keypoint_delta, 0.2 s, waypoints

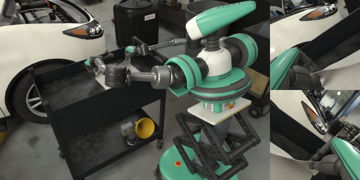R -81 790 1347, -27 91 30, -51 -40 76, 0, tips 15 44 125, 21 52 126, 3 51 126, -12 47 122, -28 49 109. L -291 793 1216, -5 96 26, 50 25 -83, 0, tips 13 -40 125, 21 -51 126, 4 -54 127, -13 -47 122, -28 -49 109. Camera 1630, -2 63 78, 100 3 0

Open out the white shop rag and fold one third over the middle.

R512507476508503496507505496t504538481i498478490m502488494r500501500 L517510469501500508498495516t507464481i497521490m500513493l500500500
